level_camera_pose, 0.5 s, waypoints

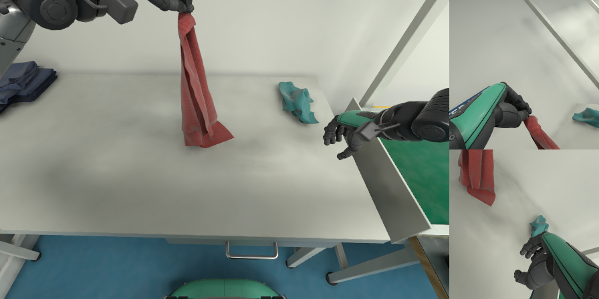R 279 397 320, 0 100 0, -26 0 96, 33, tips 15 23 124, 21 70 126, 4 71 125, -13 71 122, -28 73 109. L -73 128 438, 41 71 58, -41 71 -58, 0, tips 14 -46 123, 22 -48 125, 3 -51 126, -12 -47 122, -28 -49 110. Base. Head 0 46. Camera 1314, 0 78 62, 100 0 0
R570599330500600500474500596033t500500500i500500500m500500500r500500500l500500500 L482532360541571558459571442000t500500500i500500500m500500500r500500500l500500500 B500500500 E500500

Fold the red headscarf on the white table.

Ri500501500m500501500r500499500 Lt506472485i497516492m501511494r500499500l500499500
